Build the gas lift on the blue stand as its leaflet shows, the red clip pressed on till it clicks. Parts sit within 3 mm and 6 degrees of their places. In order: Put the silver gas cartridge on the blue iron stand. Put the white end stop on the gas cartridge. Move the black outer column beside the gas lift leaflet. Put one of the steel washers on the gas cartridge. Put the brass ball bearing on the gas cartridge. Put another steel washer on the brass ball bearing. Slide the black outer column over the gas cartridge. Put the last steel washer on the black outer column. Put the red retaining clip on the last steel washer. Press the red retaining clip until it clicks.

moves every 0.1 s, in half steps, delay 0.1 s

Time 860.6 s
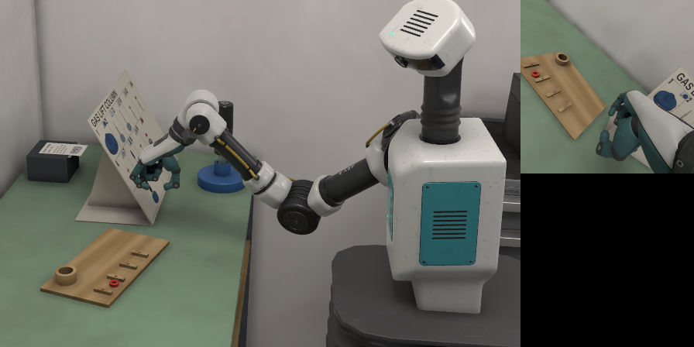C524 R449691643504600500400504500018t517524607i517570608m506544574r490540566l478539559e533689632

R469540396500494502500
R470540394500494502500
R470538394500494502500
R472540395500494502500
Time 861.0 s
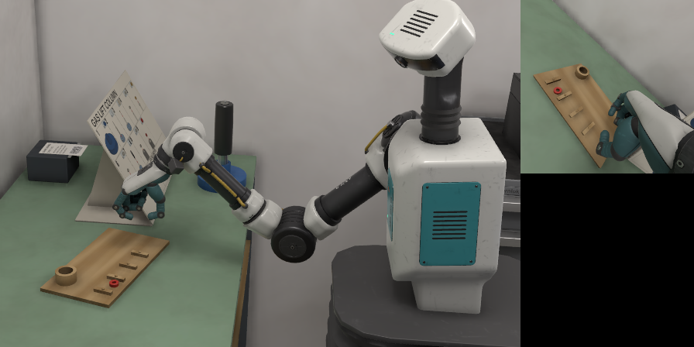C524 R443700623503600500400502496018t517524607i517570608m506544574r490540566l478539559e529695611

R472540395500494502500
R473538399502494502500
R476536406502494502500
R480528423
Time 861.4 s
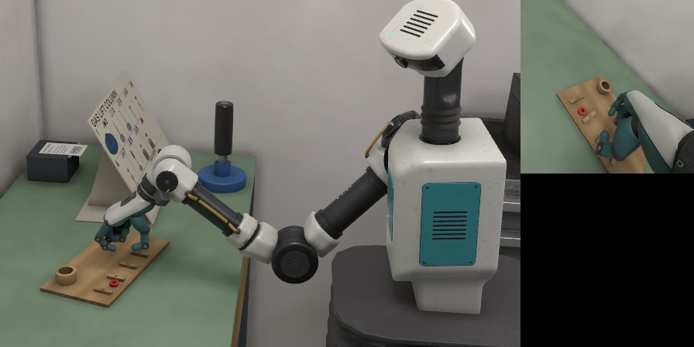C524 R437708603502600500400502491018t517524607i517570608m506544574r490540566l478539559e527696591

R485520442500496502500
R492510466
R497502485
hold
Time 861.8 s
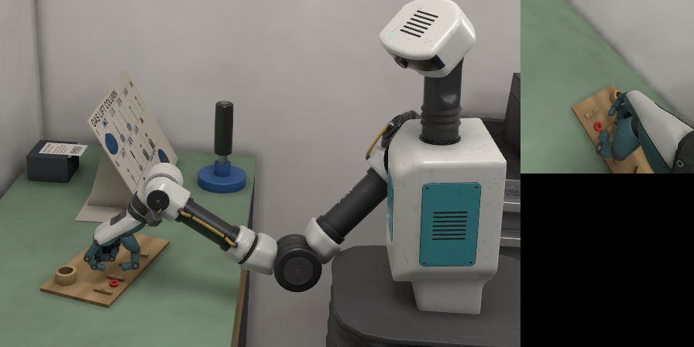C524 R434713593501600500401501489018t517524607i517570608m506544574r490540566l478539559e528696582

hold
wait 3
R502498500
hold
hold
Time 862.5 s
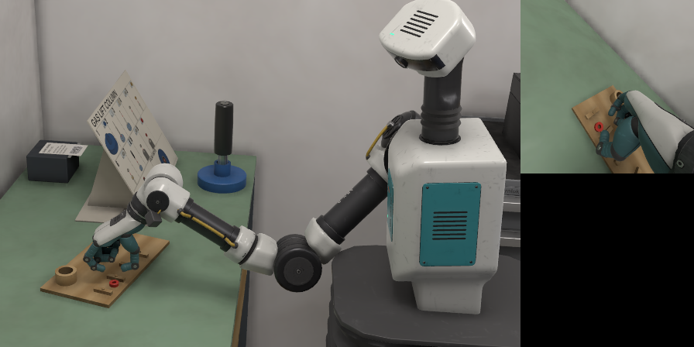C524 R434713593501600500401501489018t517524607i517570608m506544574r490540566l478539559e528696582

R500496498
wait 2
R502508498
R500520498500500502500
R500530498
